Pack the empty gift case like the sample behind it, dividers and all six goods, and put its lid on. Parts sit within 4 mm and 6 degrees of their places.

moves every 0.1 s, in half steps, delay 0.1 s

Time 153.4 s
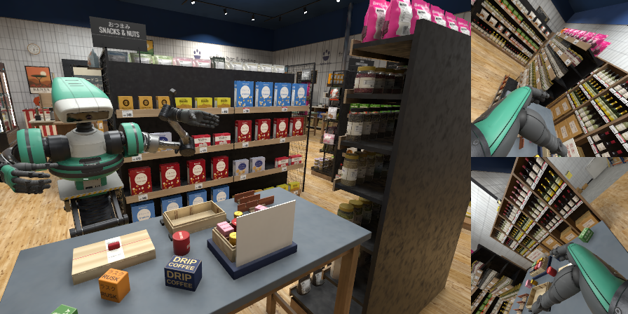C516 R355565428590504544544505410096t515488623i521606624m504606625r487607622l472604602e235608457 L468531518561514422422494438096t515512623i521394624m504394625r487393622l472396602e428581600

hold
Lm500502500
Li498500500m500519499r500511501l500502501
Li496500500m500544485r500542494l502524507
Li495500500m502554462r502563467l506554496
Lm502540457r503550448l507560468
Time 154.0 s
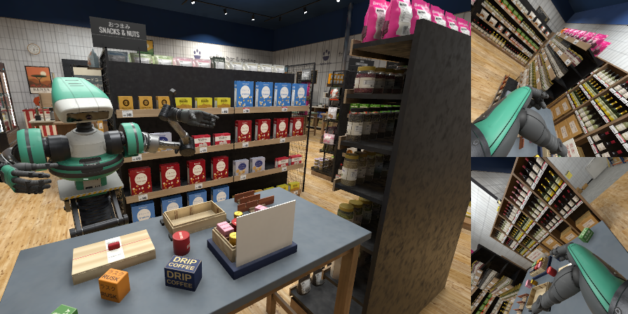C516 R355565428590504544544505410096t515488623i521606624m504606625r487607622l472604602e235608457 L468531518561514422422494438076t515512623i517395624m505448598r489451601l476439605e428581600

Li498500500m502517470l505537455
Ll501510465
Lm500501494l500500486
Lm500500495r500499495l500499495
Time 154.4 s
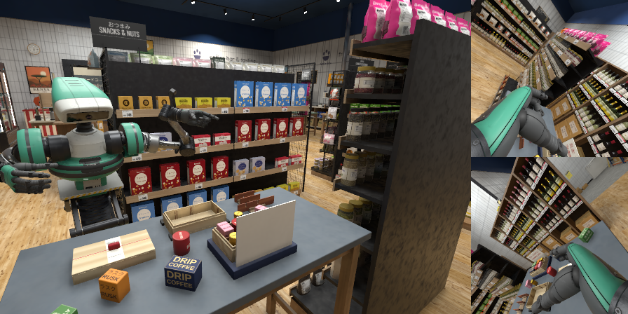C516 R355565428590504544544505410096t515488623i521606624m504606625r487607622l472604602e235608457 L468531518561514422422494438072t515512623i515395624m506457578r490461570l478462563e428581600

Ll500499497
Ri501500500r500489501l500498501 Lr500500498l501500498
Ri502500500m501500500r500458494l502476507 Lr500500499
Ri502500500m502500500r502437467l506446496
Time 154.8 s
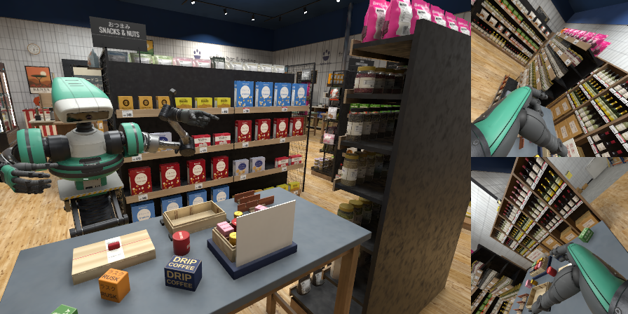C516 R355565428590504544544505410096t515488623i522605624m504606625r487589622l472597606e235608457 L468531518561514422422494438072t515512623i515394624m506457574r490460567l479461560e428581600

Rm502500500r503450448l507440468
Rl505463455
Rr501497480l501490465
Rl500500486
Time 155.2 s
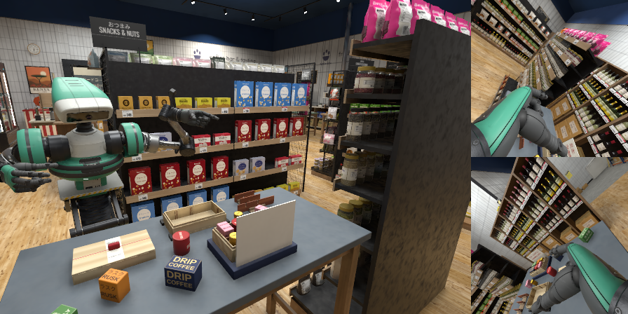C516 R355565428590504544544505410096t515488623i523606624m506606625r490539570l478538564e235608457 L468531518561514422422494438072t515512623i515394624m506457574r490460566l479461560e428581600

Rr500501495l500501495
R500496500l500501497 L500496502
R500486502r500500498l501500498e498484502 L498486502e502502488
R498472502r500500499e495468503 L497472504e502500478
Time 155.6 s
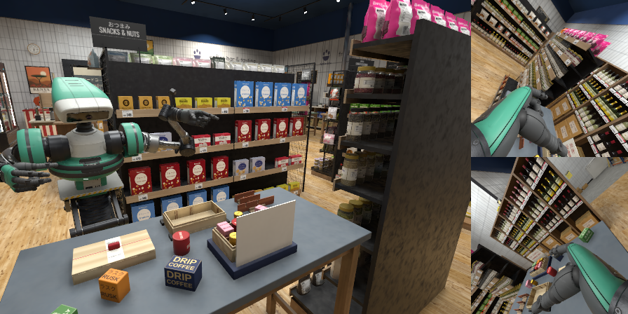C516 R355564428590504544544505410096t515488623i523606624m506606625r490540566l479539560e235607456 L468530518561514422422494438072t515512623i515394624m506457574r490460566l479461560e428581599

R497460504498500500500e493454505 L497460504e499490475
R497454504e493448503 L497456504498500500500e499482475
R500446502e494442499 L500446502e499476471
R500446500e496442499 L500446500e500474469
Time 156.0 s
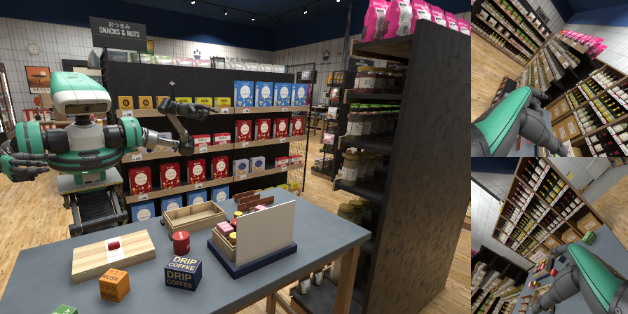C516 R354554429590504544544504410096t515488623i523606624m506606625r490540566l479539560e234597457 L467520519561513422422494438072t515512623i515394624m506457574r490460566l479461560e428577594

R500448498e496444501 L500448500e498472471
R500454498e495446503 L500454500e494474476
R500456500e495448505 L500458500e492472480
R500458500e495450505 L500458500e492472480
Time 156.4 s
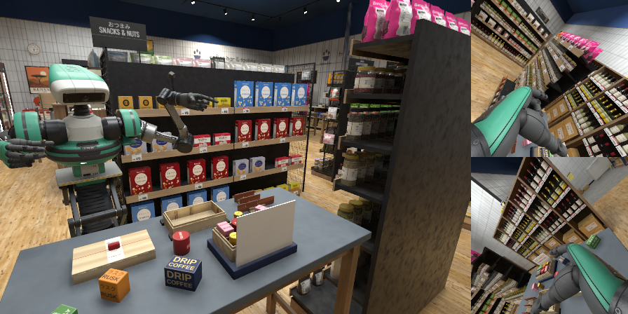C516 R354543429590504544544504410096t515488623i523606624m506606625r490540566l479539560e233585457 L467510519561512422422494438072t515512623i515394624m506457574r490460566l479461560e427571589

R500456500e495450503 L500456500e492472478
R500456500e496450501 L500456498e492472476
R500458500e495452503 L502460498e492472480
R500460500e497452504 L502460498e492472480
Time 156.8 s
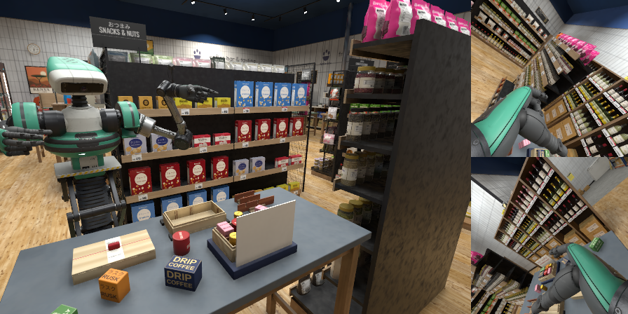C516 R355534429590504544544504410096t515488623i523606624m506606625r490540566l479539560e233575457 L467501518561512422422494438072t515512623i515394624m506457574r490460566l479461560e426565584

R500458500e497452504 L500460500e490472478
R500458500e498452502 L500458500502500500500e490472478
R500460498e497452504 L500460500e490472478
R500460498e495452503 L500460498e489472475
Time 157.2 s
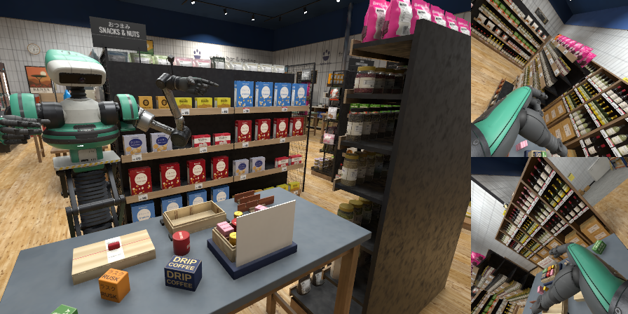C516 R355526429590505544544504410096t515488623i523606624m506606625r490540566l479539560e232565458 L467492518561513422422494438072t515512623i515394624m506457574r490460566l479461560e424559580

R500458498e496450501 L500460498e487474471
R500460500e496450501 L500460498e486476469
R500462500502500500500e496452501 L500462498e482478466
R500468500e495452503 L502466498e478482465
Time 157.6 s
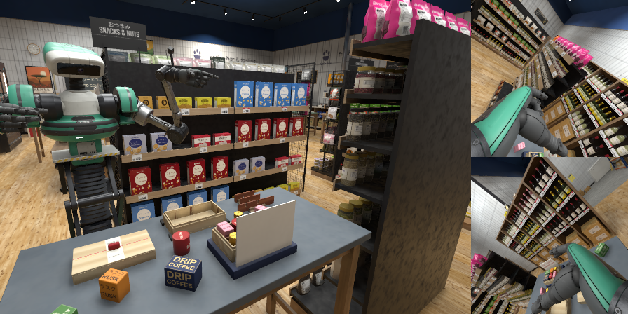C516 R355517429590504544544505410096t515488623i523606624m506606625r490540566l479539560e231554458 L467484518561513422422494438072t515512623i515394624m506457574r490460566l479461560e421554573

R500476498e495458505 L502476498e474490466
R500486498e495472503 Le476500465
Re496488499 Le483506472
R502502500
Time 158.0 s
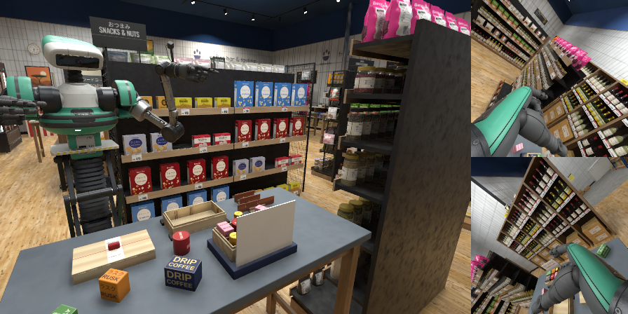C516 R355514428590504544544505410096t515488623i523606624m506606625r490540566l479539560e230548459 L468481518561513422422494438072t515512623i515394624m506457574r490460566l479461560e416554567

L500496500
hold
hold
B501501501
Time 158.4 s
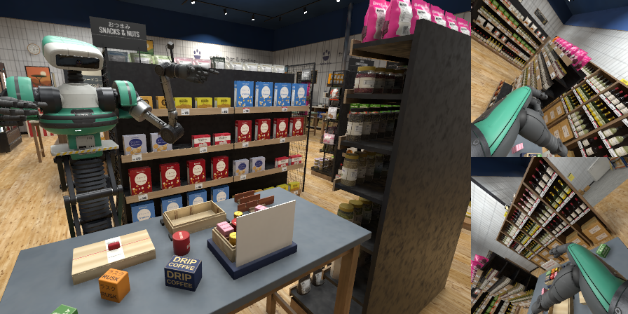C516 R355515428590504544544505410096t515488623i523606624m506606625r490540566l479539560e230548458 L468481518561513422422494438072t515512623i515394624m506457574r490460566l479461560e416554566

B505503504
R500498500 B510507508
B515510512
B520514517
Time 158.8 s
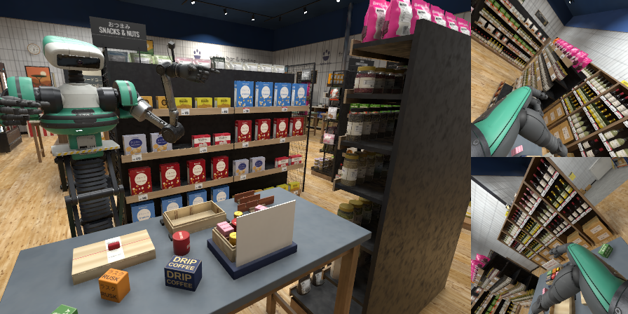C516 R360514428589504546546505411096t515488623i523606624m506606625r490540566l479539560e236548456 L471480520563513423423495436072t515512623i515394624m506457574r490460566l479461560e420554567

B525517521
B530521524
B534523527
B537526530
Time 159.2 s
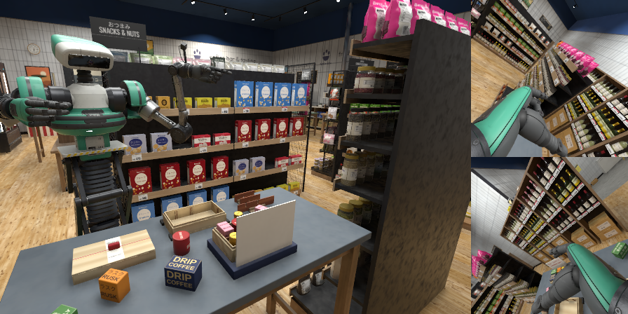C516 R383514428585504552552505414096t515488623i523606624m506606625r490540566l479539560e256548446 L487480527568513428428495431072t515512623i515394624m506457574r490460566l479461560e432554570

B539528533
B541530535
B543531536
B544532536
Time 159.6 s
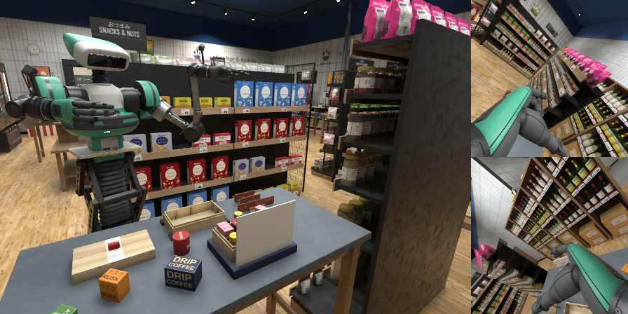C516 R414514430580504560560505420096t515488623i523606624m506606625r490540566l479539560e286548436 L509481538575513435435494424072t515512623i515394624m506457574r490460566l479461560e449554577

B544532537
B544531537
B543530535
B541529533
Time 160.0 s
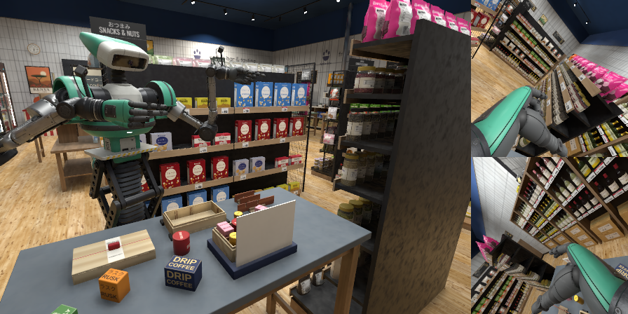C516 R448514435573504568568505427096t515488623i523606624m506606625r490540566l479539560e320548428 L530481553581513443443494418072t515512623i515394624m506457574r490460566l479461560e467554585

B538527532
B535525530
B531522526
B528519522
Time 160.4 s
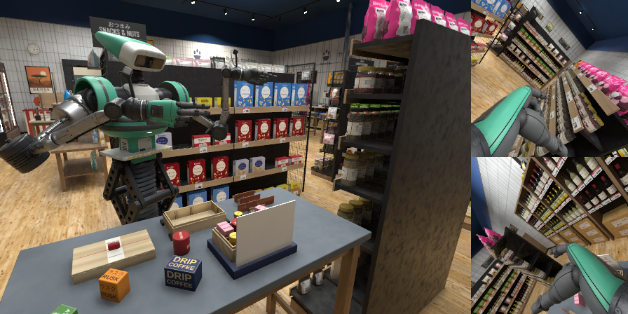C516 R475515443567504574574505433096t515488623i523606624m506606625r490540566l479539560e347548424 L546481567586513450450494413072t515512623i515394624m506457574r490460566l479461560e480554594

B523516519
B518513515
B513509511
L494496501500500500500 B508505507
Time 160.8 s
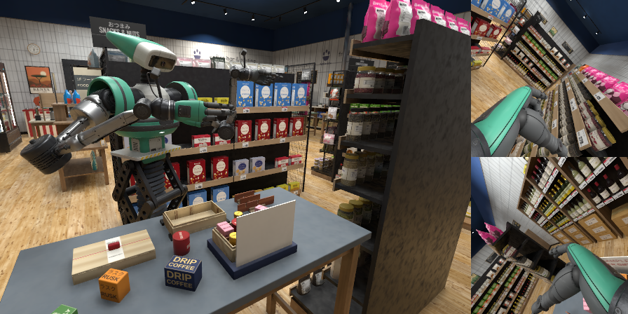C516 R489515447564504577577505436096t515488623i523606624m506606625r490540566l479539560e362548423 L555481575588513454454494411072t515512623i515394624m506457574r490460566l479461560e487554598

hold
hold
hold
hold
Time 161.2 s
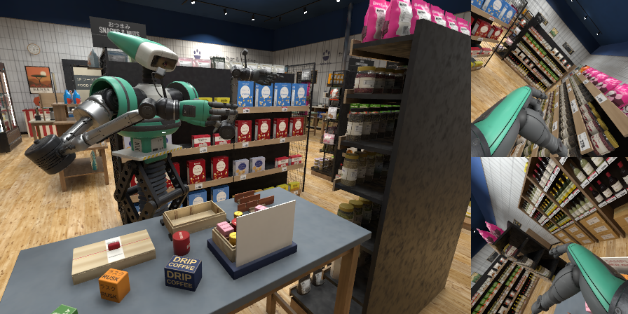C516 R489514448563504577577505437096t515488623i523606624m506606625r490540566l479539560e363548423 L554480576588513455455494411072t515512623i515394624m506457574r490460566l479461560e488554599

hold
hold
hold
hold
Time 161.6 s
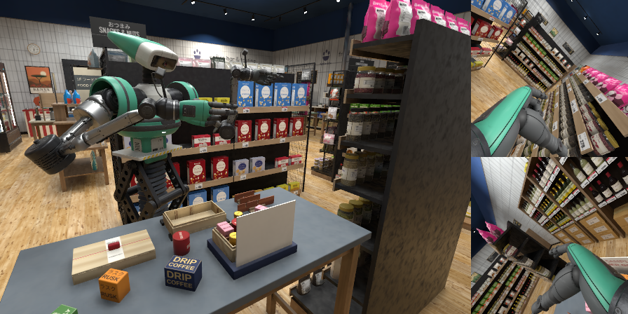C516 R489514448563504577577505437096t515488623i523606624m506606625r490540566l479539560e363548423 L555481576588513455455494411072t515512623i515394624m506457574r490460566l479461560e488554599

hold
hold
hold
R502500500502500500500
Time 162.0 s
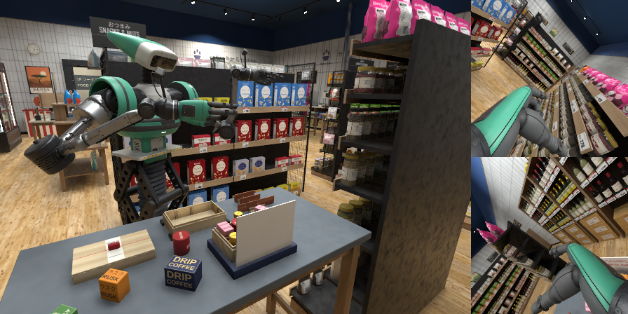C516 R489514448563504577577505437096t515488623i523606624m506606625r490540566l479539560e363548423 L555481576588513455455494411072t515512623i515394624m506457574r490460566l479461560e488554599

R502498502508498500500
R503494507518498500500e506506503
R506490509531496498500e507508503
R510484512543494498500e513512505
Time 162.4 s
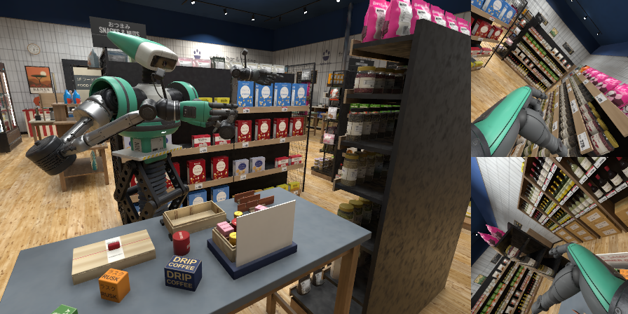C516 R490513449562494578578513439096t515488623i523606624m506606625r490540566l479539560e364550424 L555481576588513455455494411072t515512623i515394624m506457574r490460566l479461560e488554599

R514482513555492499500e517518507
R516480513565490500500e521520508
R518480514575488502500e524524511
R522480510585484502500e528526514
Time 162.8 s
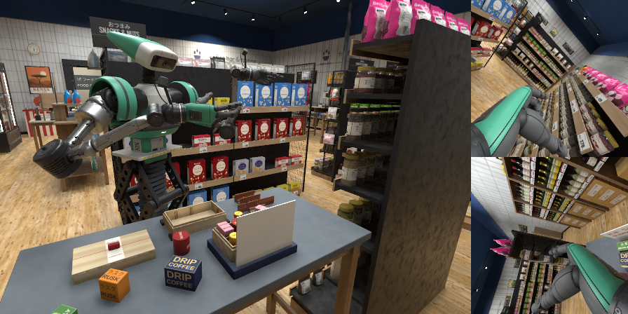C516 R493508451557459571582537456096t515488623i523606624m506606625r490540566l479539560e369554426 L555481576588513455455494411072t515512623i515394624m506457574r490460566l479461560e488554599

R525482509595480504500e532526514
R529486506605478506500e535526517
R534494503612474510500e541528520
R542500502618470511500
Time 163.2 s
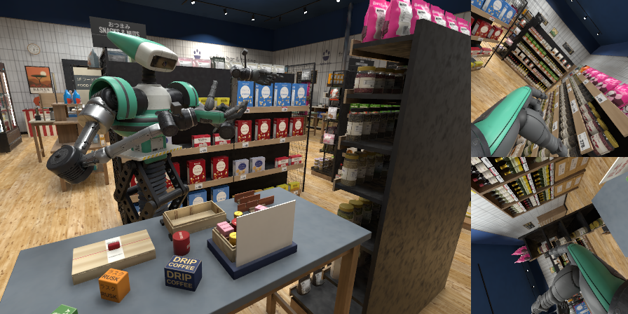C516 R499504451551421533583555505096t515488623i523606624m506606625r490540566l479539560e376559429 L555481576588513455455494411072t515512623i515394624m506457574r490460566l479461560e488554599

R548514503624466514500
R556526507629464517500
R563542512633464520500e553514521
R569556522634462522500e557510521
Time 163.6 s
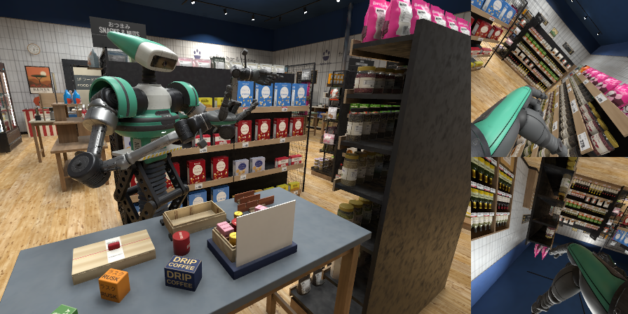C516 R512511450561430463567520572096t515488623i523606624m506606625r490540566l479539560e387565435 L555481576588513455455494411072t515512623i515394624m506457574r490460566l479461560e488554599

R573570533636462524500e558510526
R574582547635464526500e562506528
R574594561633470528500e562502528
R569600575630476532500e564498529
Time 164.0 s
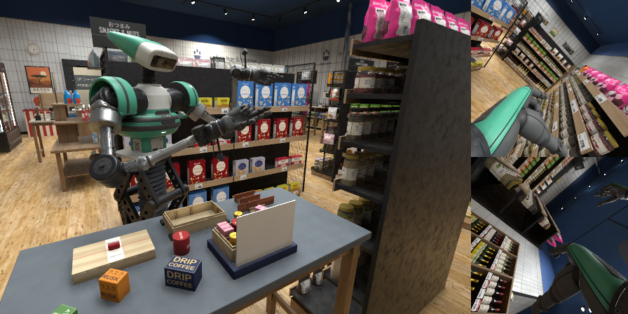C516 R527529458578486440552462576096t515488623i523606624m506606625r490540566l479539560e400567441 L555481576588513455455494411072t515512623i515394624m506457574r490460566l479461560e488554599

R563606586628480535500e564494529
R553608594623488536500e562490528
R542608596615496537500e559486530
R531606594606506539500e557482530
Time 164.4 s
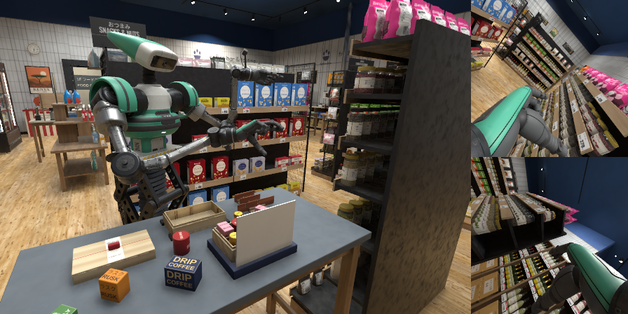C516 R538554477578551463561426527096t515488623i523606624m506606625r490540566l479539560e413565448 L555481576588513455455494411072t515512623i515394624m506457574r490460566l479461560e488554599

R519604589596514541500e555478529
R509598581586522539500e552476528
R501590569576528537500e548476528
R493582556564534537500e546476527
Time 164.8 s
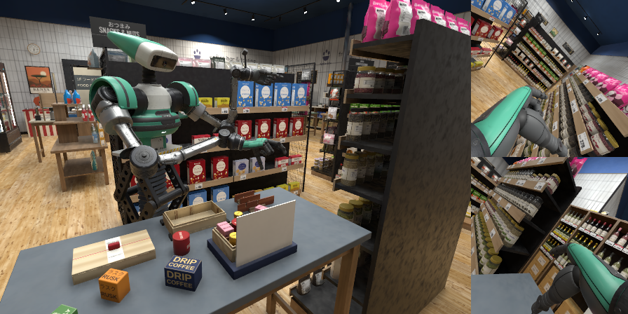C516 R539576496557582497579445472096t515488623i523606624m506606625r490540566l479539560e424561454 L555481576588513455455494411072t515512623i515394624m506457574r490460566l479461560e488554599

R488574542554538535500e542474526
R486566532543540531500e536474523
R484556521534540525500e532474523
R481548513526538521500e529478520
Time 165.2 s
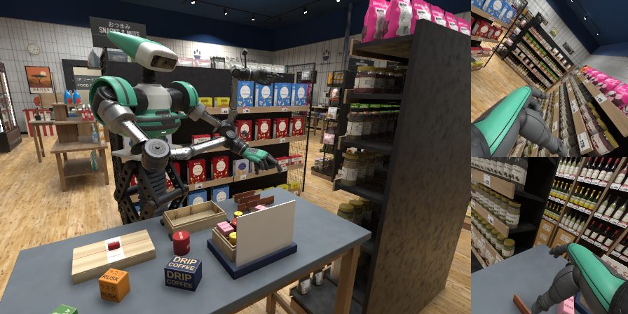C516 R535592504538591513572479434096t515488623i523606624m506606625r490540566l479539560e431556460 L555481576588513455455494411072t515512623i515394624m506457574r490460566l479461560e488554599

R482536507521536518500e523480519
R483530503515532515500e521482516
R486524499512526512500e518484514
R490516498508520510500e512488511
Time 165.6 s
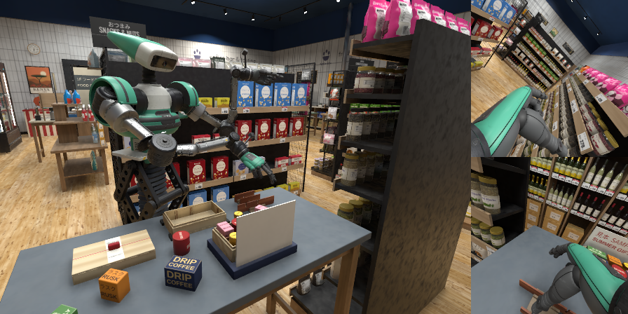C516 R532598504533593515558492419096t515488623i523606624m506606625r490540566l479539560e435552463 L555481576588513455455494411072t515512623i515394624m506457574r490460566l479461560e488554599

R492510498505514505500e509492508
R494504499502510502500e505494505
hold
hold
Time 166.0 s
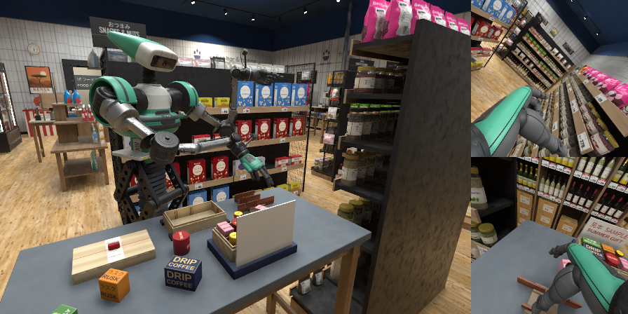C516 R531599504532594514552495415096t515488623i523606624m506606625r490540566l479539560e437551464 L555481576588513455455494411072t515512623i515394624m506457574r490460566l479461560e488554599

R500500500
hold
R500504500t500503501i500494501m500497500
R500520500t500508501i500489501m500492500
R500538500t500512501i500486501m500488500
R500546500t500511500i501488500m500488500
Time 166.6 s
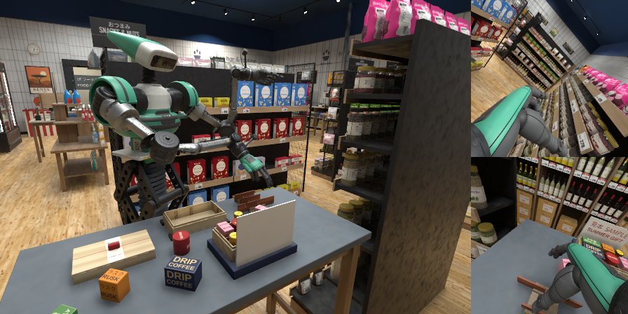C516 R531602504532594514552495415090t515494624i523596626m506601625r490540566l479539560e436553465 L555481576588513455455494411072t515512623i515394624m506457574r490460566l479461560e488554599

R500542500t500511500i501489500m500488500
R500528500t500512500i500489500m500488500
Rt500514500i500488500m500488500
Rt500512500i500488500m500488500
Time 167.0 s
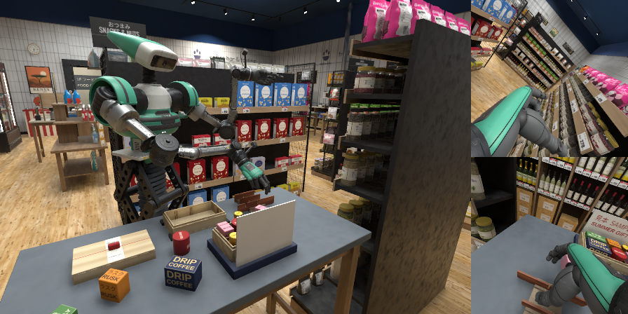C516 R531609504532594514552495415059t515509624i524581626m506585625r490540566l479539560e435554467 L555481576588513455455494411072t515512623i515394624m506457574r490460566l479461560e488554599

Rt500510500i500488500m500488500
Rt500509500i500487500m500488500
Rt500509500i500494500m500488500
Rt500510500i500495500m500495500
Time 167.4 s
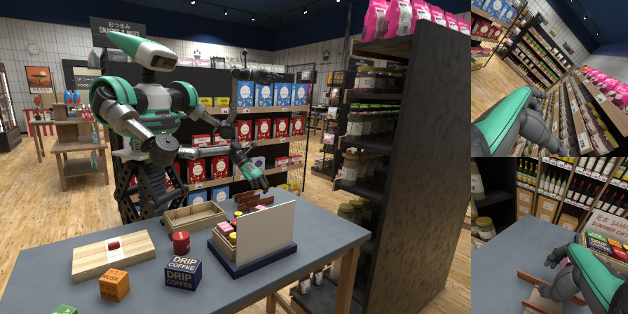C516 R531609504532594514552495415028t515523624i524565626m506567626r490540566l479539560e435554467 L555481576588513455455494411072t515512623i515394624m506457574r490460566l479461560e488554599

Rt500499500
Rt500506498i499494498m500496498r500500499l500501499
Rt500502500i500499500m500497500r500501500l500501500
R498502500t500504499i500499499m500499499
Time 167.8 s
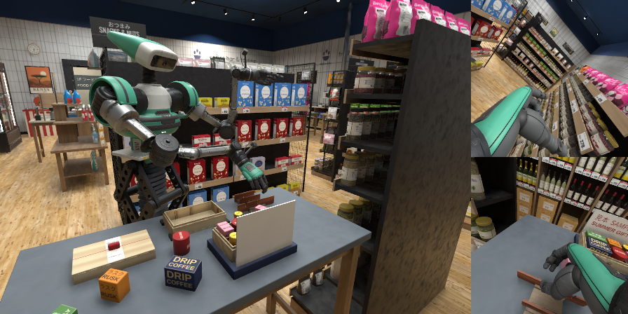C516 R531609504532594514552495415019t515528624i523560625m506563624r490540566l479539559e435554467 L555481576588513455455494411072t515512623i515394624m506457574r490460566l479461560e488554599

R496522499500502500500t501509498i499497499m500497499r500501498l500500498e504496501
R494542499500504502500t500500501i500502500m500500501r500499500l500499500e507494503
R494550499500504502500t500500501i500501500m500500501r500499500e504500511
R496546499t500505499i500498500m500497499r500500499l500500499
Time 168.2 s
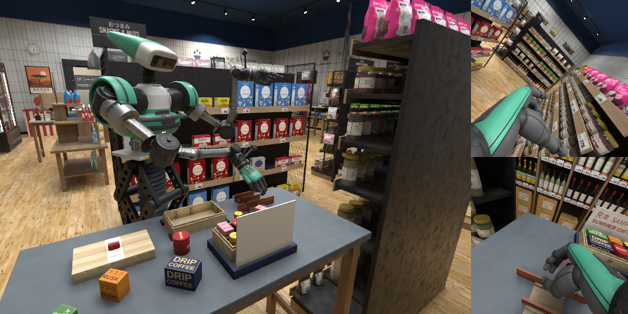C516 R530615504532594513550495414014t516532624i523561625m506562625r490540565l479539559e436554468 L555481576588513455455494411072t515512623i515394624m506457574r490460566l479461560e488554599

R498542500500502500500t500499500i500501501m500501500r500500501l500500501
R500536500l500500501
R500522500m500502501
hold
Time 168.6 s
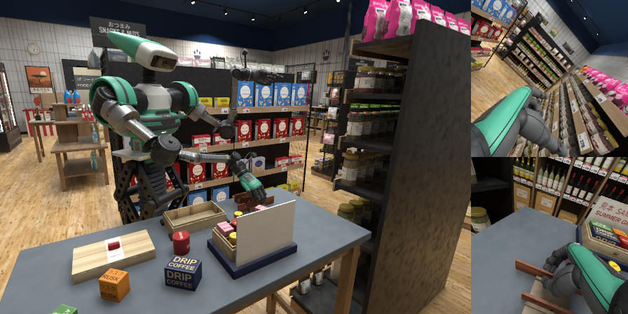C516 R529623504532594513549495413016t515532624i523562626m506563625r490540566l479539560e435556471 L555481576588513455455494411072t515512623i515394624m506457574r490460566l479461560e488554599

hold
Rt500502500i500497500m500497500
Rt500504500i500494500m500495500
Rt500504500m500495500
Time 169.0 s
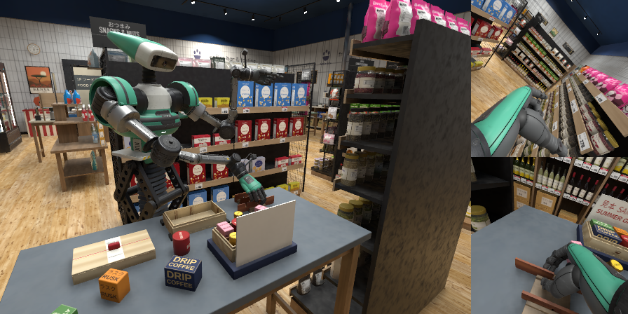C516 R530624504532594513549495413012t515533624i523559626m506560625r490540566l479539560e435556471 L555481576588513455455494411072t515512623i515394624m506457574r490460566l479461560e488554599

Rt500504500i500494500m500495500
Rt500504500i500494500m500495500
Ri500494499m500495500
R498500500t500504500i500496499m500495500
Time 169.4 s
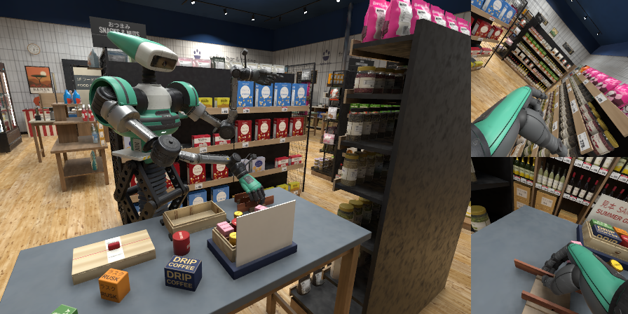C516 R530624504532594513549495413002t515536624i524553626m506554626r490540566l479539560e435556471 L555481576588513455455494411072t515512623i515394624m506457574r490460566l479461560e488554599

Rt500503499m500499499
Rt501509497i499496499m500497498r500501498l500501498
Rt501514495i498493497m500495496r500500497l501500497
Ri498492497m499494496l501501497
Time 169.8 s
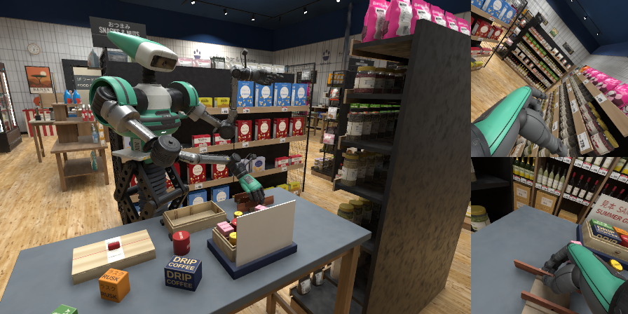C516 R529624504532594513549495413000t515538624i524552626m507554625r490540565l479539558e435556471 L555481576588513455455494411072t515512623i515394624m506457574r490460566l479461560e488554599

Rt501514495i498491497m499493497r500500497l501501497
Rr500500497
Rr500500497l500500498
Rr500500497l500500498
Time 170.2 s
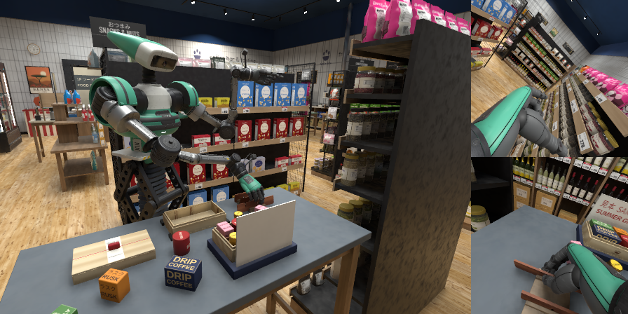C516 R529624504532594513549495413000t515538624i524551626m506553625r491540561l479540555e435556471 L555481576588513455455494411072t515512623i515394624m506457574r490460566l479461560e488554599

R500496502
R500482502r500501497l500501498
R500462500
R500436500
R494420497t502514495r499501499l500501498e507476465
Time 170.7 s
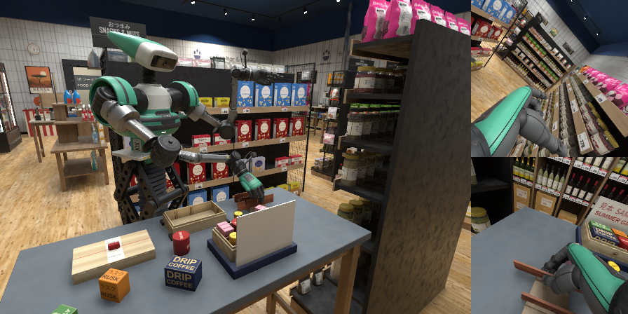C516 R529618504532594513549495413000t515538624i524551626m506553625r491541558l479541552e436555468 L555481576588513455455494411072t515512623i515394624m506457574r490460566l479461560e488554599

R472422486e496480446
R448440474500498500500e477490430
R424468459r500501499e456504420
R410490452e443508418
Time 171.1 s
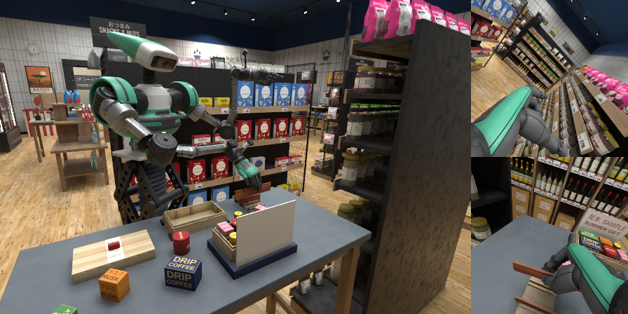C516 R523604500532594513550495414000t515538624i524551626m506553625r490542557l478542551e431552455 L555481576588513455455494411072t515512623i515394624m506457574r490460566l479461560e488554599

R402504448e434510420
R402502448e429504423
R400504448500498502500e424500428
R400504450e420496431
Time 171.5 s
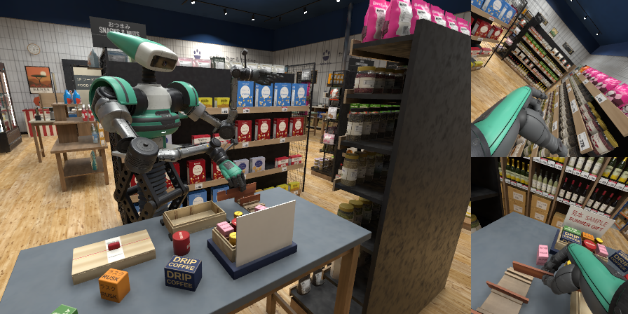C516 R503603490532594513550495414000t515538624i524551626m506553625r490542556l478542551e417553439 L555481576588513454455494411072t515512623i515394624m506457574r490460566l479461560e488554599

R400504448e417490437
R400506448e412484440
R402504448e409478446
R404504451502498500500e405474453
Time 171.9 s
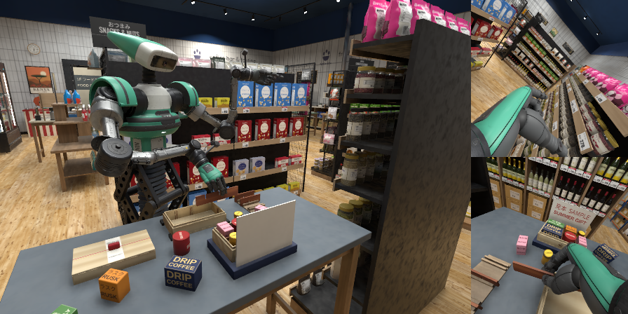C516 R480604478532594513551495414000t515538624i524551626m506553625r490542556l478542551e399550426 L555481576588513454455494411072t515512623i515394624m506457574r490460566l479461560e488554599

R415508457e412472460
R430516464
R458526477500500502500
R482532490
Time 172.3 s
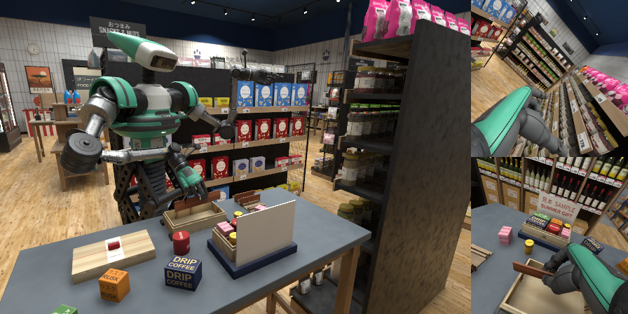C516 R466606471532594514552495415000t515538624i524551626m506553625r490542556l478542551e384546420 L554481576588513454455494411072t515512623i515394624m506457574r490460566l479461560e488554599

R496522499
R500510502
hold
hold
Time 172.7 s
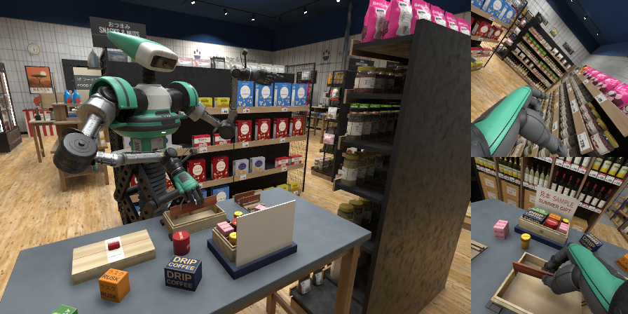C516 R465610470532594514552495415000t515538624i524551626m506553625r490542556l478542551e384547421 L555481576588513455455494411072t515512623i515394624m506457574r490460566l479461560e488554599

hold
hold
hold
R502500498502506500500
